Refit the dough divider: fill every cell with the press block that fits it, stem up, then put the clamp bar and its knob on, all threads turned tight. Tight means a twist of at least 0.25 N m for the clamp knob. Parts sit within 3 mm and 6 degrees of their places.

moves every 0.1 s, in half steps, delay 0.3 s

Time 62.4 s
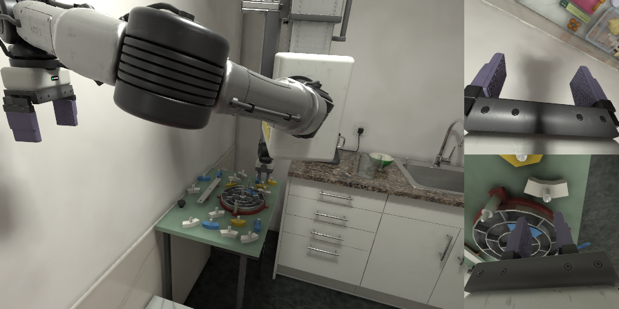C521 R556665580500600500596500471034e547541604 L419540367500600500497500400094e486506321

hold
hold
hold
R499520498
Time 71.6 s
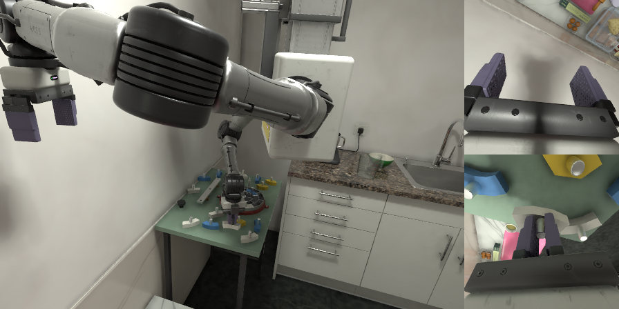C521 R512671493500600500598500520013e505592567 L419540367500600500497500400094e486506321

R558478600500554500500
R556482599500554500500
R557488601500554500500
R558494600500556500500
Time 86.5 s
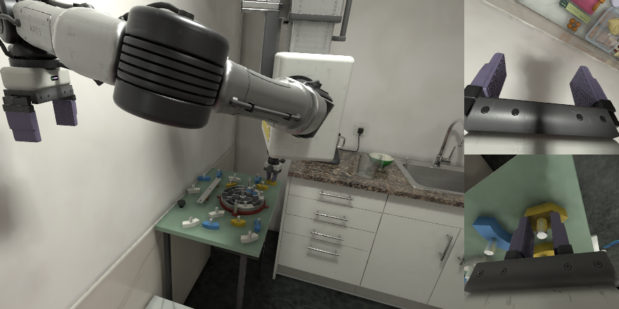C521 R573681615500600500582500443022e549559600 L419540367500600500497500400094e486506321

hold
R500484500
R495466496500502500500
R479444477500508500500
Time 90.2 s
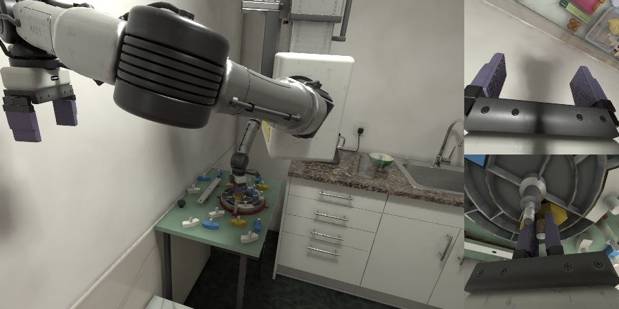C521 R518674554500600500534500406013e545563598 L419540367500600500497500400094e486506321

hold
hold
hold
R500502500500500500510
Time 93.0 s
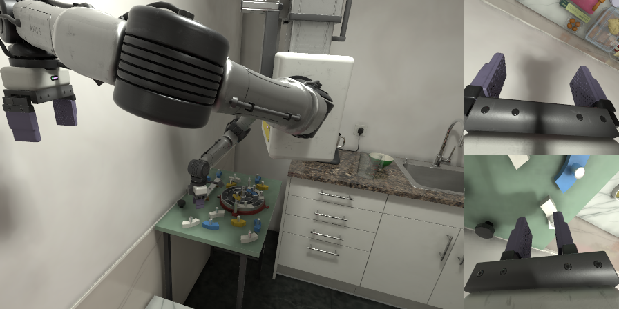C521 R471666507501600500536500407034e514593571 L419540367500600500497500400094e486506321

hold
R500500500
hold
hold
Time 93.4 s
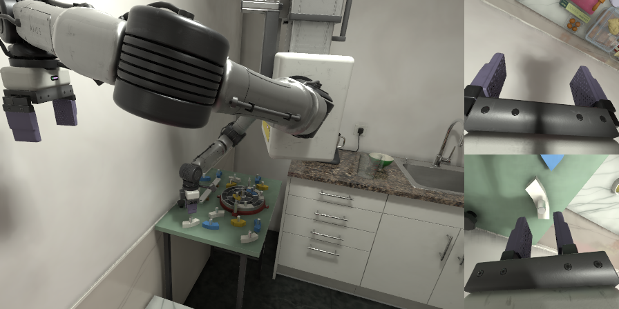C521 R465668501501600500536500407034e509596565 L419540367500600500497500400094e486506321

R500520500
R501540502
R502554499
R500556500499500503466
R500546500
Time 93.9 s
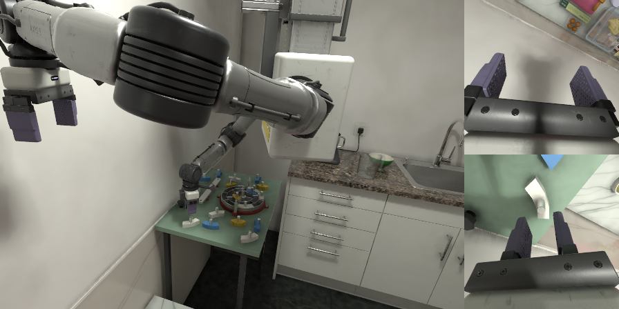C521 R465669501501600500536500407034e509597564 L419540367500600500497500400094e486506321

R501528502
R500512500
hold
R500500500
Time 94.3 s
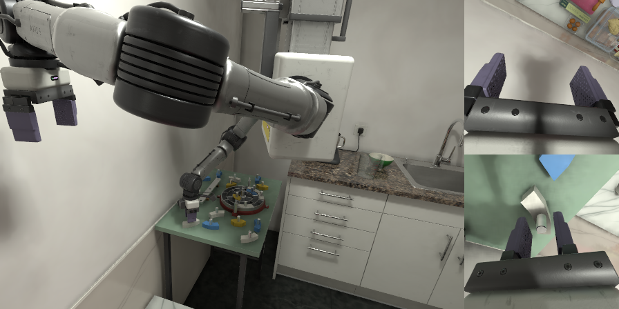C521 R465680501500600500536500407034e511600560 L419540367500600500497500400094e486506321

hold
hold
hold
R500486500
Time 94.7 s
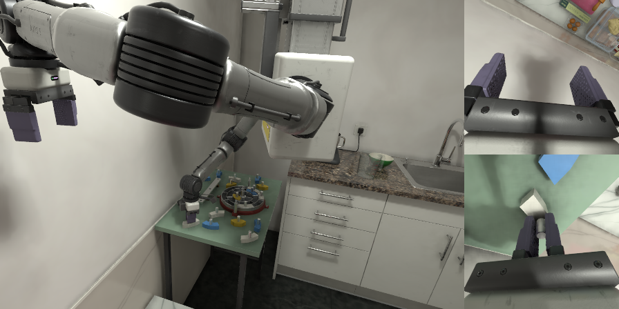C521 R465681501500600500536500407013e511601559 L419540367500600500497500400094e486506321

R505468504500502500500
R519446519500516500500e512478539
R541436535500532500500
R559438550500544500500
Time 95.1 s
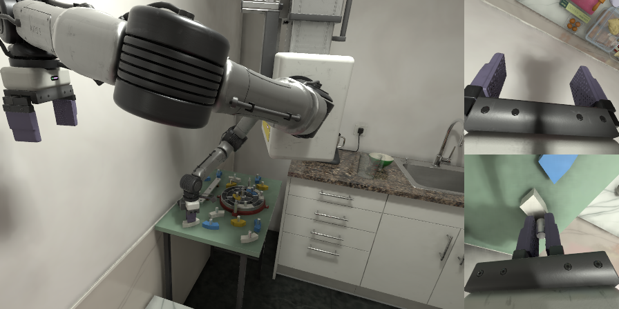C521 R465680501500600500536500407013e511600560 L419540367500600500497500400094e486506321

R570446558499552498500
R572456561499556498500
R573464563502556499500
R574470562502558499500
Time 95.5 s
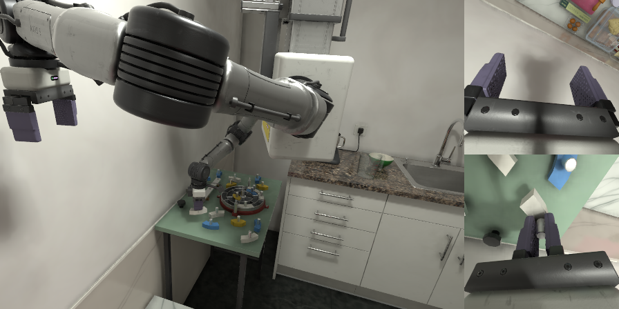C521 R474667509499600500512500401013e517595570 L419540367500600500497500400094e486506321

R575474564500558500500
R575482564500558500500
R575492564500558500500
R570508558500554500500
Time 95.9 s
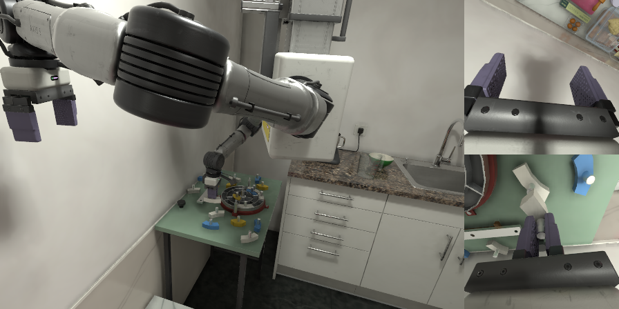C521 R488660520500600500476500403013e532587583 L419540367500600500497500400094e486506321

R562522553500546500500e537454526
R543538538500534500500
R527546524500522500500
R514540509
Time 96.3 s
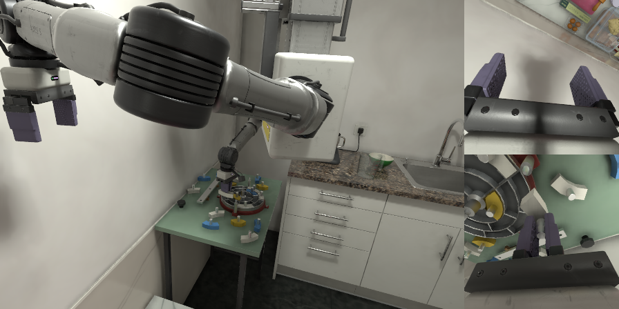C521 R505659534500600500436500423013e545575593 L420540367500600500497500400094e486506321

R505526502500502500500
R500512500
hold
hold
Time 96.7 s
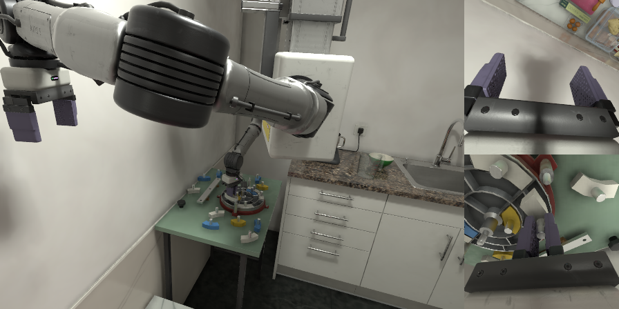C521 R510667539500600500426500433013e549573593 L420540367500600500497500400094e486506321

R498512501500502500500
R498526501
R500534500
R500534500
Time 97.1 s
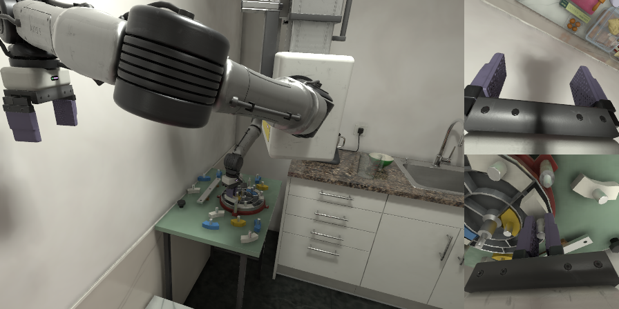C521 R510668539500600500426500433013e549574593 L419540367500600500497500400094e486506321

R500528500
R500518500
R500508500
hold
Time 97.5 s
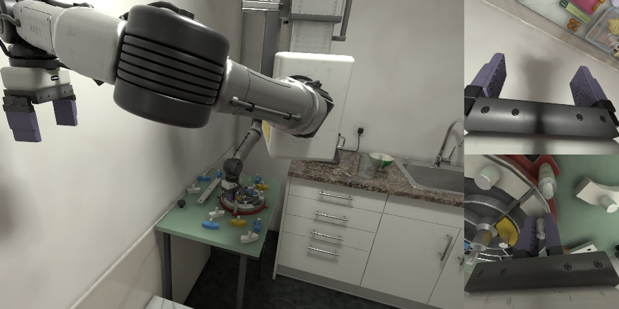C521 R510675539500600500426500433013e550578590 L419540367500600500497500400094e486506321

hold
R500500500500500500510
R500500500500500500509
hold
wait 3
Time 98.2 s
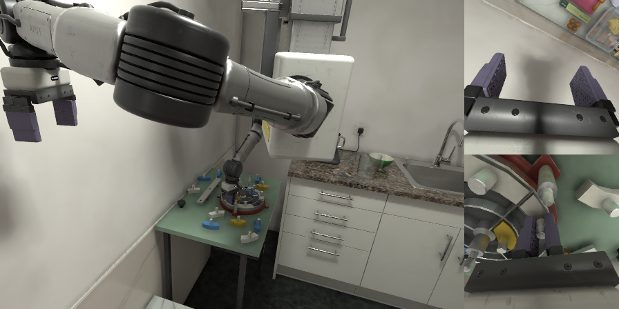C521 R510677539500600500426500433013e550580589 L419540367500600500497500400094e486506321

R500492500
R500474500
R494450494
R485428485
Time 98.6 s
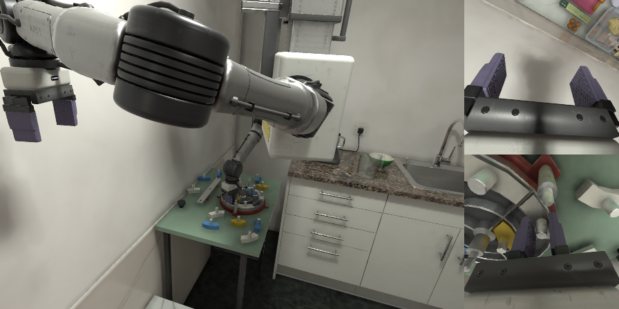C521 R510677539500600500426500433022e550580589 L419540367500600500497500400094e486506321

R467436468500500500512
R445468448
R436500437e461560462
R443518440
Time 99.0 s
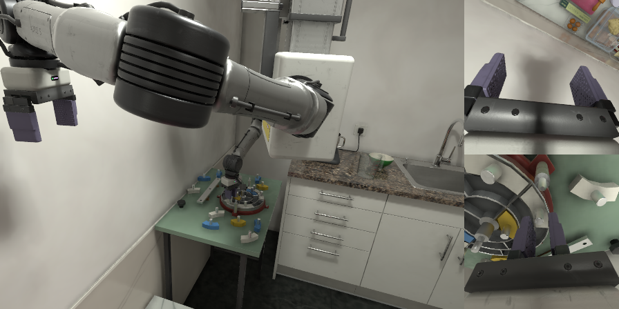C521 R509667537500600500426500433022e549576592 L420540367500600500497500400094e486506321

R458522459
R474518473
R486510487
R495504496
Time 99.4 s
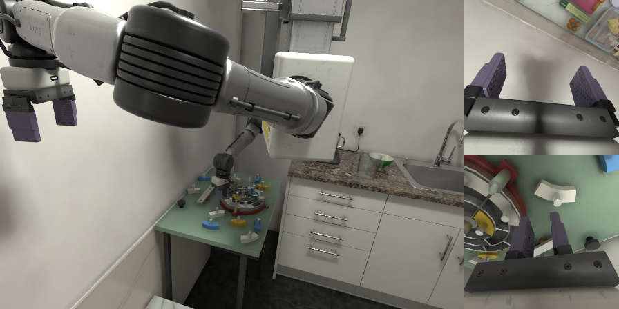C521 R497665526500600500426500433031e542585586 L419540367500600500497500400094e486506321

hold
hold
R500520500
R500540500
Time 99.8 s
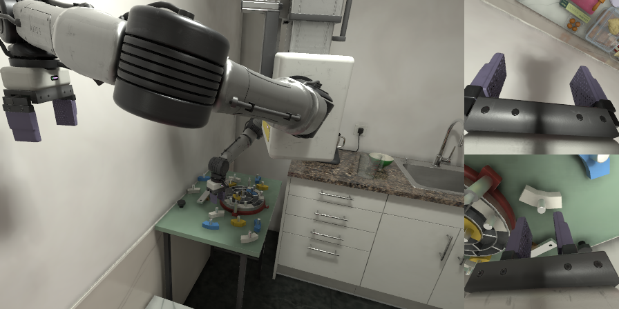C521 R493667523500600500426500433034e540590582 L419540367500600500497500400094e486506321

R502556499
R500558500500500500466
R501546502
R500528500
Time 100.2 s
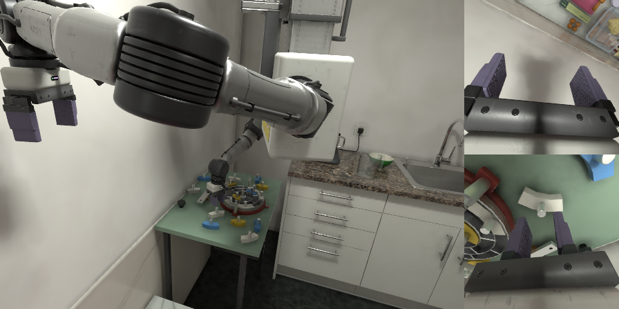C521 R494672523500600500426500433034e540591580 L419540367500600500497500400094e486506321

R500512500
hold
hold
hold
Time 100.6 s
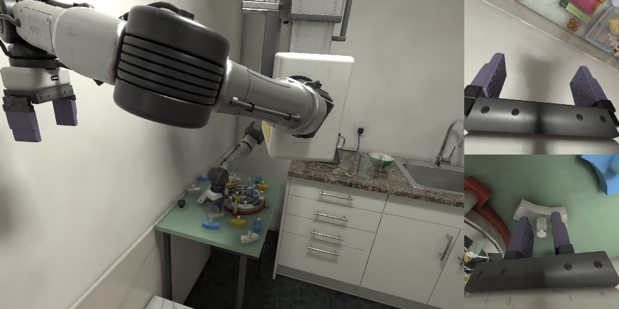C521 R494681523500600500426500433024e541595576 L419540367500600500497500400094e486506321

hold
hold
R501484502500498500500
R500466504500494500500
R504446520500478500500
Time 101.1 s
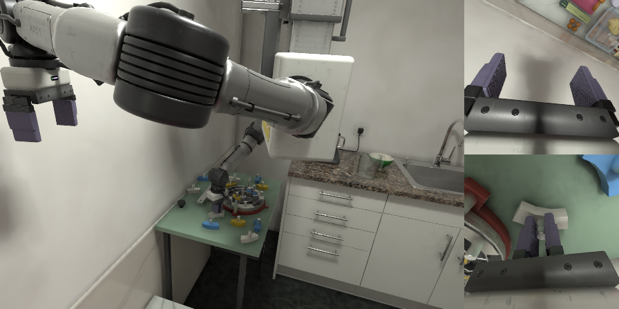C521 R494682523500600500426500433013e541595576 L419540367500600500497500400094e486506321

R508438536500458500500
R512444552500444500500
R512458557499436498500
R513472559499432498500
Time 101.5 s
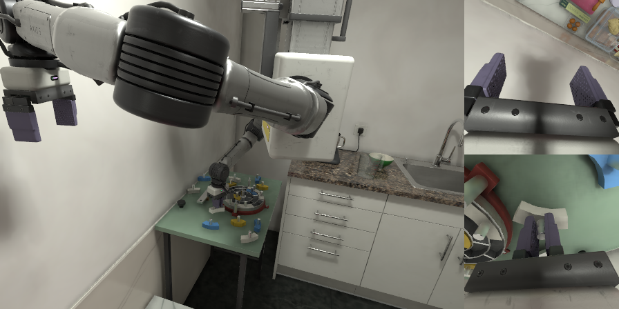C521 R494673525500600500434500425013e541592580 L419540367500600500497500400094e486506321

R513480561500432500500
R513488561500432500500
R513492559500432500500
R511498555500436500500
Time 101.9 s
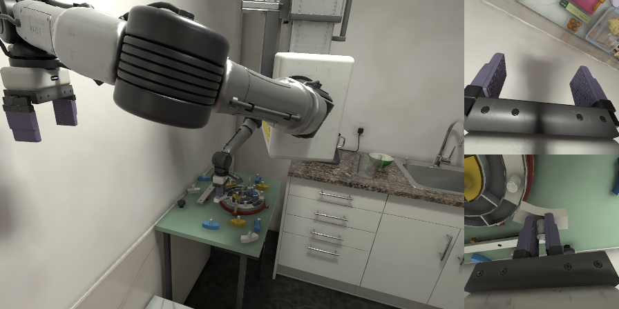C521 R497665537500600500474500403013e540577591 L419540367500600500497500400094e486506321

R512504552500442500500
R510510544500452500500
R507516535502462499500
R504518520502474499500
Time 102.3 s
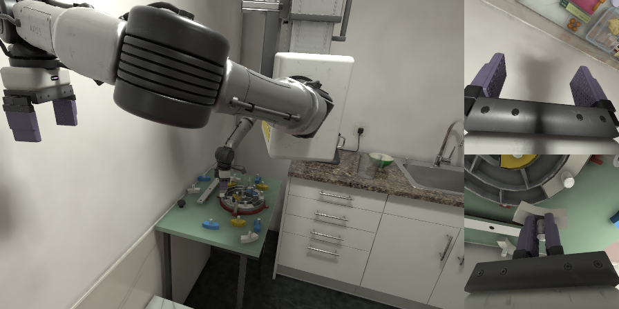C521 R500664549500600500522500402013e540566597 L419540367500600500497500400094e486506321

R503516510500486500500
R502510504
hold
hold
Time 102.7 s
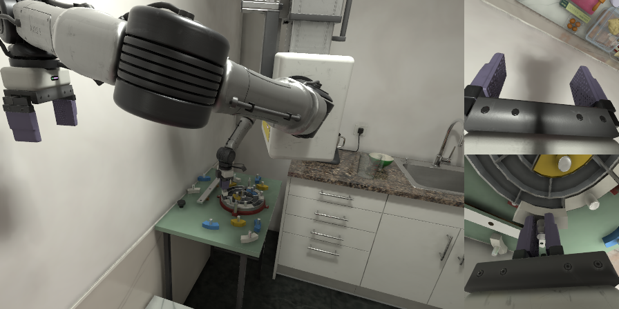C521 R501667556500600500545500411013e540563598 L419540367500600500497500400094e486506321

hold
R502512499
R503526501500502500500
R503536501e493522490
R501536502
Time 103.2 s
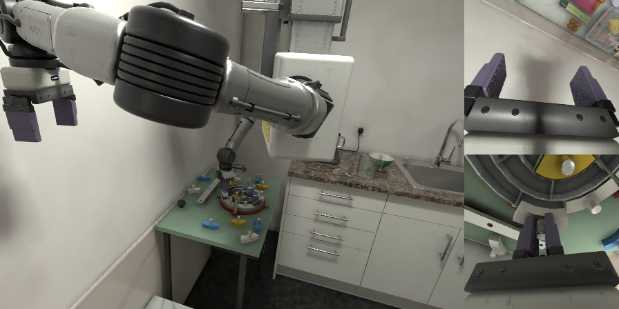C521 R501668556500600500546500411013e540563598 L419540367500600500497500400094e486506321

R498528501
R500518500
R500508500
hold
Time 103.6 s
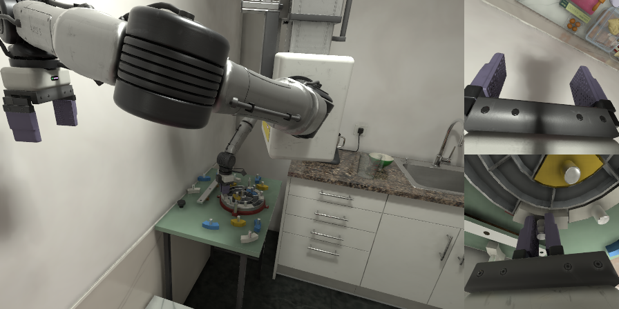C521 R502675556500600500545500411013e539568596 L419540367500600500497500400094e486506321

hold
R500500500500500500510
R500500500500500500509
hold
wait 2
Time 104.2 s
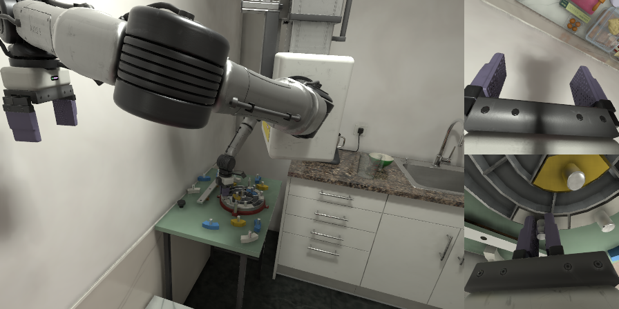C521 R502677556500600500545500411013e539569595 L419540367500600500497500400094e486506321

hold
R500492500
R500478500
R493452504500502500500
R482426509499508503500
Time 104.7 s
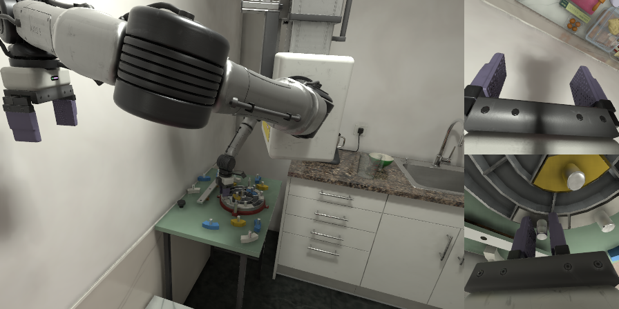C521 R502677556500600500545500411022e539569595 L419540367500600500497500400094e486506321

R457422521498516508512
R430440535493528513500
R410470544493536517500
R400498551494540519500
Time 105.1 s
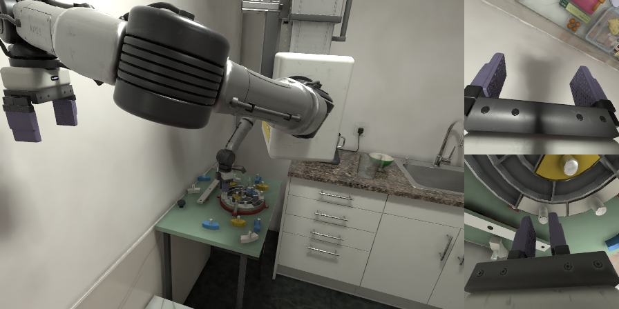C521 R500668557499600500543500410022e539563598 L419540367500600500497500400094e486506321

R399518550495540521500
R406526548497538520500
R421526543500532516500
R437524534500526513500
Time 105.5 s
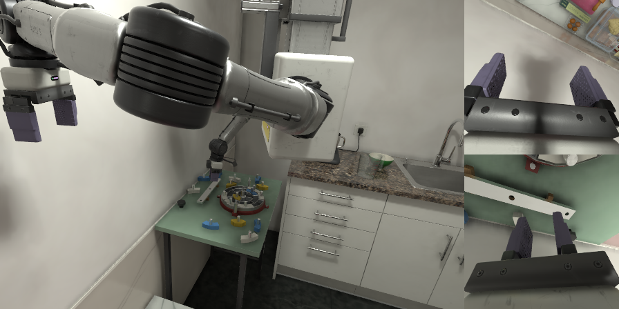C521 R483660566488599498520500402034e538558600 L419540367500600500497500400094e486506321

R454520525501520511500
R470514516501512506500
R484506509502506504500
R493502504
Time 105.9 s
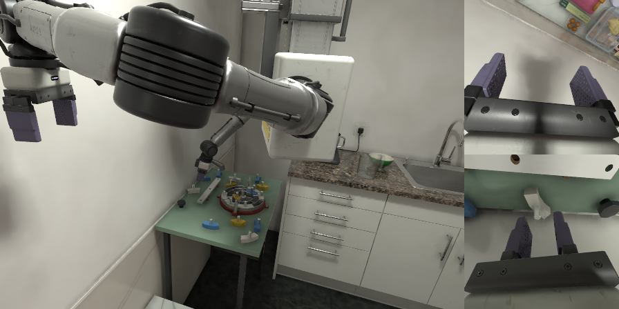C521 R466665575476597501496500400034e534566596 L419540367500600500497500400094e486506321

hold
hold
hold
R496520500
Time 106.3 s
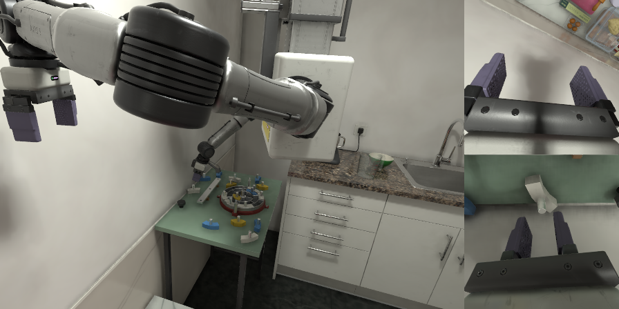C521 R462667577473596503490500400034e533569595 L419540367500600500497500400094e486506321

R491540500
R486554499e478536476
R485556501500500500466
R486544503
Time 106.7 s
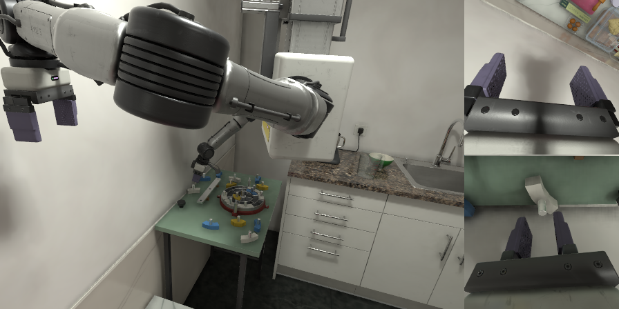C521 R461670577473596503490500400034e532570594 L419540367500600500497500400094e486506321

R494528501
R498512501
hold
hold
